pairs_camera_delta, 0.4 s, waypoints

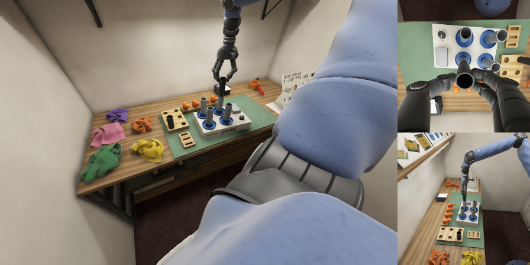R 146 -315 782, -2 72 70, -95 21 -24, 29, tips 0 -26 176, 15 25 178, -15 25 177. Base. Head -46 44. Camera 630, 0 -72 -70

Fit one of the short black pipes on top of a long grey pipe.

position x=+1 y=+9 z=+9 rotation rx=+0.1 ry=+0.1 rz=-0.1 grip=-14 thumb thumb_x=+0 thumb_y=+18 thumb_z=-6 index index_x=+0 index_y=-15 index_z=-5 middle middle_x=+0 middle_y=-13 middle_z=-4 | base forward=+0 left=+0 turn_left=+0.0
